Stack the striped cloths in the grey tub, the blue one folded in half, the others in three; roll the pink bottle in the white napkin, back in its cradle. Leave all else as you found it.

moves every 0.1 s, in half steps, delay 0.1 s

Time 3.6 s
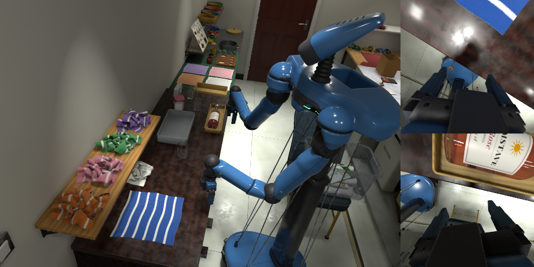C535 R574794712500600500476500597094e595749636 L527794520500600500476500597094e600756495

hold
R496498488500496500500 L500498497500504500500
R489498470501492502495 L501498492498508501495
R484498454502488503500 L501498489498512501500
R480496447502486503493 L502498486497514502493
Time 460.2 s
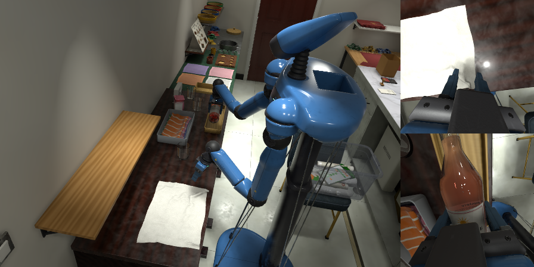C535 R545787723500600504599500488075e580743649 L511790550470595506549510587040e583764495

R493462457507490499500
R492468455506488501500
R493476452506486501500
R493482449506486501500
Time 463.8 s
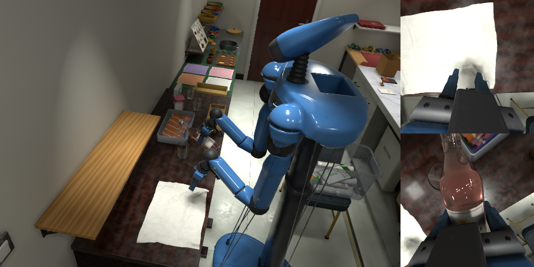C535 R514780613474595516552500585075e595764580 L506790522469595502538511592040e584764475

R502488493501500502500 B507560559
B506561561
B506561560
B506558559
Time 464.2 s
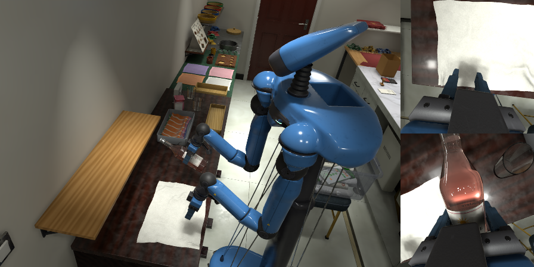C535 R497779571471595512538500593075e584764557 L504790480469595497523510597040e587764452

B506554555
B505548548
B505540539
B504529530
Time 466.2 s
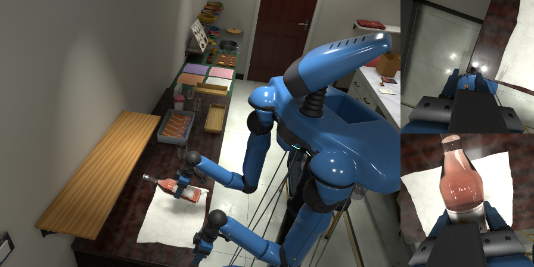C535 R489785517475597504516500599075e575764517 L512790430470595491502510599040e601764415

R520532499498498488500
R516530498498498488500
R513524497498498488500
R510518497497498490500
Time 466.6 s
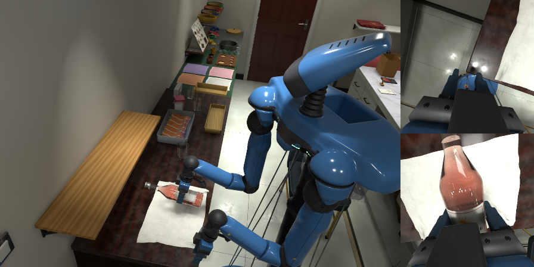C535 R493794517485599502515500599075e577764517 L512790430470595491502510599040e601764415

R509518498498500491500
R509516498500500490500
R509516498500500490500
R506514498498500491500
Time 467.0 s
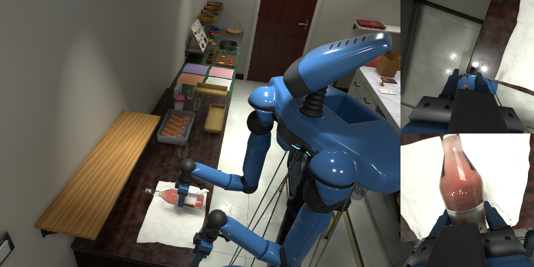C535 R494800517493600501514500599075e576764517 L512790430470595491502510599040e601764415

R504512499498500491500
R504506499499500493500
R504502499499500496500
hold
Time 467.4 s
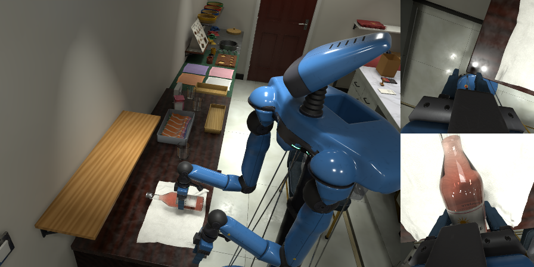C535 R495804516499600500514500599075e573764517 L512790430470595491502510599040e601764415

hold
R502492499
hold
hold
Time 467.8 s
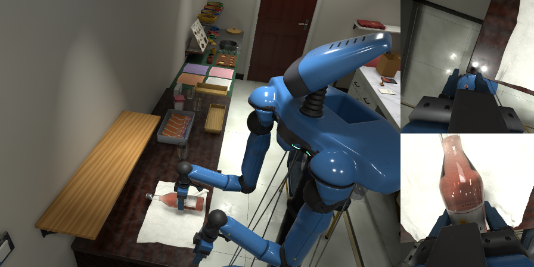C535 R495804516500600500514500599075e573764517 L512790430470595491502510599040e601764415

R502492499
R502496499
R503498498
R503498498502500499500
R502498499
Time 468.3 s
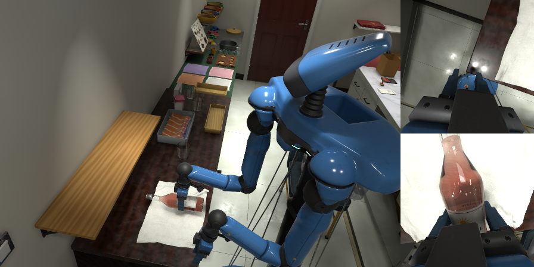C535 R495805516500600500514500599075e574764517 L512790430470595491502510599040e601764415

R500498497
R502498496
R503496498
hold
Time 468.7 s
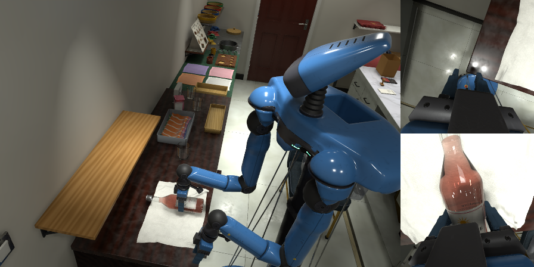C535 R495807516500600500514500599075e574764517 L512790430470595491502510599040e601764415

hold
hold
R500492500
hold
hold
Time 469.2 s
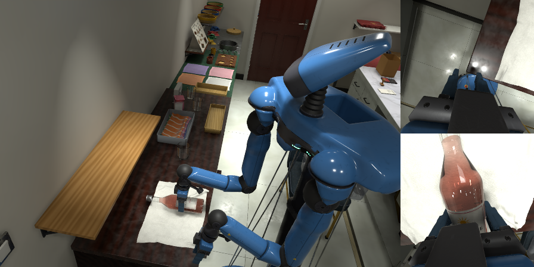C535 R495807516500600500514500599075e574764517 L512790430470595491502510599040e601764415

R502494499
R502496499
hold
R503498500
R503500500
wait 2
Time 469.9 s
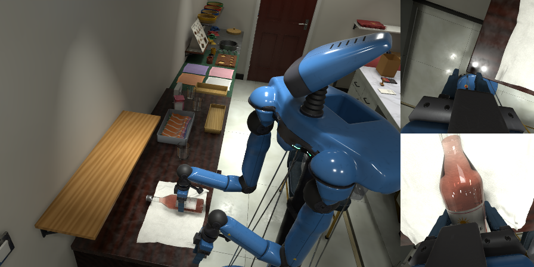C535 R495807516500600500514500599075e574764517 L512790430470595491502510599040e601764415

R502492499
hold
hold
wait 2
R500492500
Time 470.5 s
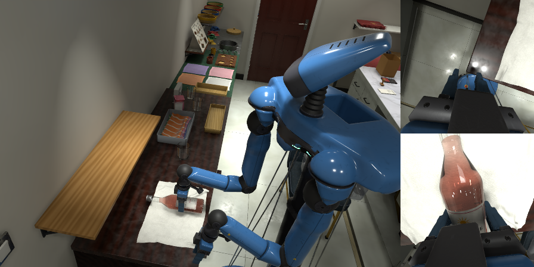C535 R495807516500600500514499599075e574764517 L512790430470595491502510599040e601764415

hold
hold
hold
hold
R502500499500500500515
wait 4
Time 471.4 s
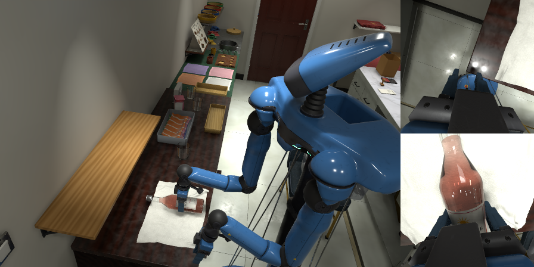C535 R495807516500600501514499599080e574764517 L512790430470595491502510599040e601764415

hold
hold
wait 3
R498502501
hold
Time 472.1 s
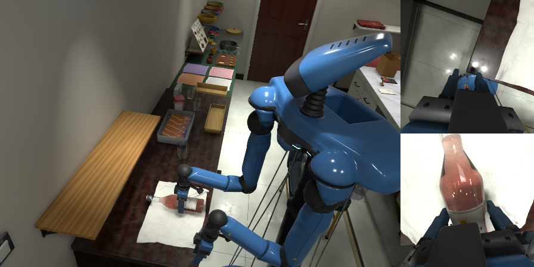C535 R495807516500600500514500599090e574764517 L512790430470595491502510599040e601764415

R498500501
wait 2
R500498500 L500498500
R500488500e500490500 L500490500e500490500
R500472500e500472500 L500474500e500472500
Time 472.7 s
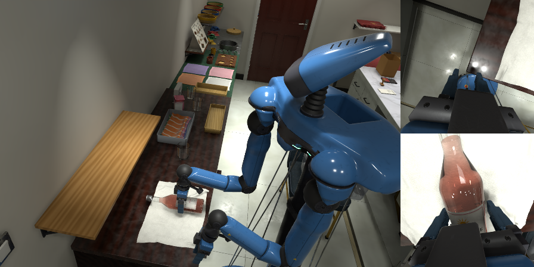C535 R495807516500600500514500599090e573763517 L512789430470595491502510599040e601763415

R500460500e500460500 L500458500e500460500
R500454500e498458501 L500454500e498458501
R503456500e500460500 L502456499e500460500
R502466499e500462500 L502466499e503462500
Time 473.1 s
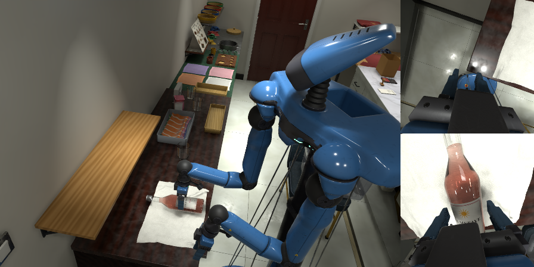C535 R495799516500600500514500599090e573756517 L512782430470595491502510599040e601756415

R500484500e500476500 L500484500e503476500
hold
hold
hold
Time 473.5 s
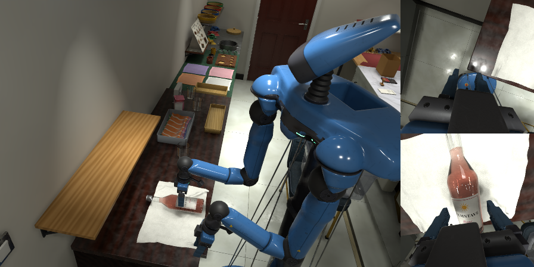C535 R495795516500600500514500599090e574751517 L512777429470595491502510599040e601751415

hold
R500478500501500504500 L499504511506506498497
R497460500501500507500 L496510524511510494496
R496458498500500510500 L495514532512510493500
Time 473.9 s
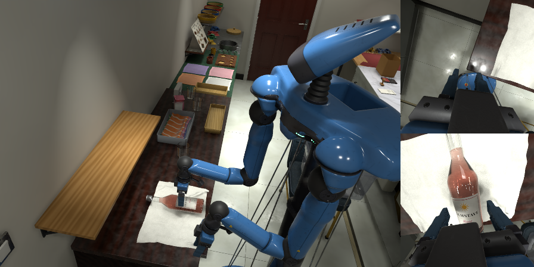C535 R495793516499600501514499599090e574751517 L512778430471595493504508600040e601751415

R492464496499500508487 L495518535512510490500
R483478488501500504500 L497520538508508491500
R471492477501500502473 L498520540503504490500
R456500461500498500500 L498522542500502490500
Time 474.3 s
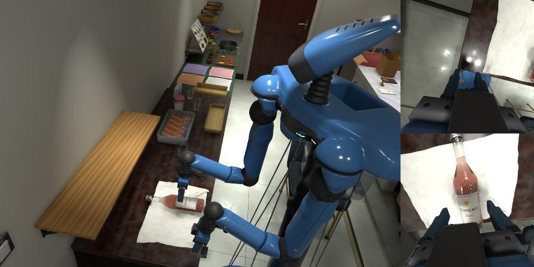C535 R492786514493600501514500599080e571751517 L511782439478597503511500599036e596751417

R443500448500496500477 L501526546500502490500
R436500439 L504526543500500490500
R432500434500498500486 L504526540498500491500
R435498434 L504526537499502493500
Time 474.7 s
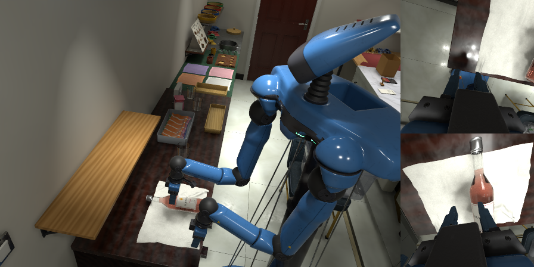C535 R481786504493600501513499599050e561750515 L511787448485599502512500599036e592750419

R443500438497498500500 L505526532499502493500
R451506445497496500500 L503524526499500493500
R454512449 L500524523499500493500
R456524451499498498500 L501524520499502493500
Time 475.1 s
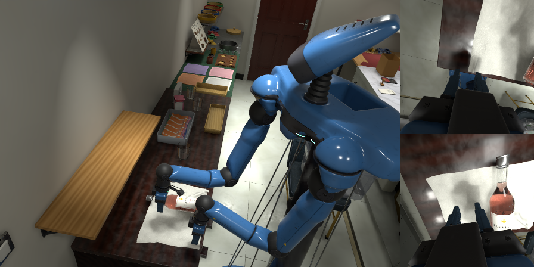C535 R468787490494600501511500599036e547747510 L511793455490600501513500599036e589749422

R457534450499498496500 L501524520499502493500
R457540450499498496500 L501526517501502494500
R461544452499498496500 L500526516501500494500
R465544456 L500522513499500496500
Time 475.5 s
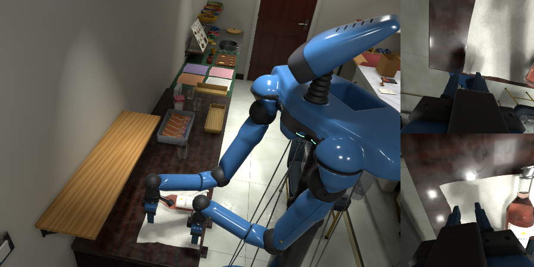C535 R459794479497600500509500600036e536742504 L511799459496600501514500599036e586749424

R469540461499498498500 L500520513499502496500
R475532469499498498500 L502516512
R481524477499498498500 L502512509500500497500
R490512488
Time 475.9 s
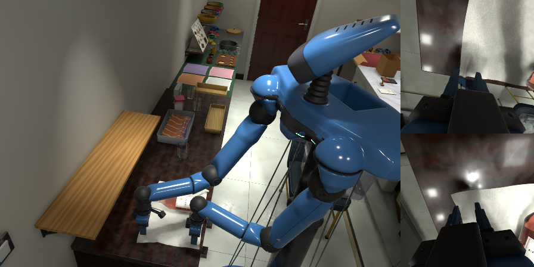C535 R452803470499600500508500600036e526736499 L511804462499600500514500599036e583748425

hold
R500498500500500500500
hold
L500500500
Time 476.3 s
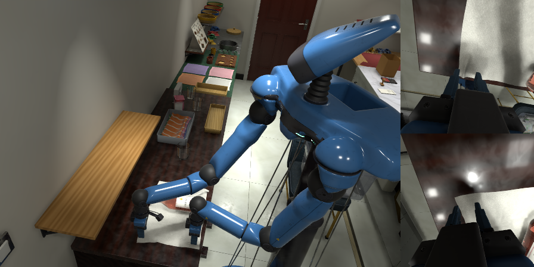C535 R450805468500600500507500600036e524734497 L511805462500600500514500599036e583748426

R501502502
R501510502500498500500 L500508500
R500518500500496500500 L501518502
R500524500500496500500 L501526502
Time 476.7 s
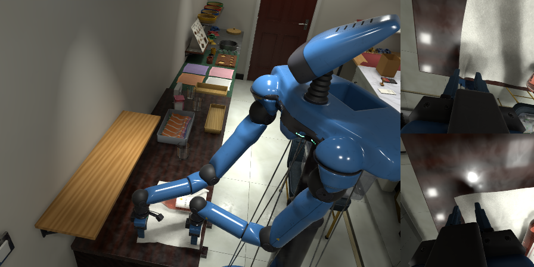C535 R450806468500600500506500600036e524734497 L511806462500600500514500599036e583748426

R500528500500496500500 L501528502
R501524502500496500500 L500524503
R501518502500496500500 L501520502
R500510500
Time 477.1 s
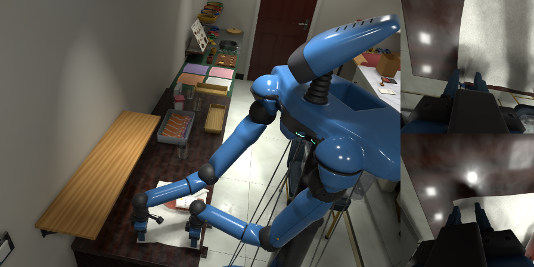C535 R450811469500600500504500600036e523733497 L511811463500600500514500599036e582747426

hold
L500500500
hold
hold
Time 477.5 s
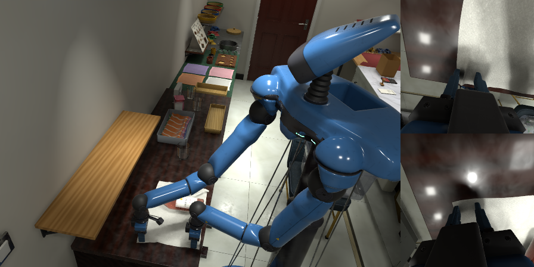C535 R450813469500600500503500600036e522733497 L512813463500600500514500599036e582747426

R502502499 L500500500
R502506499 L500504500
L501506502
R500502500
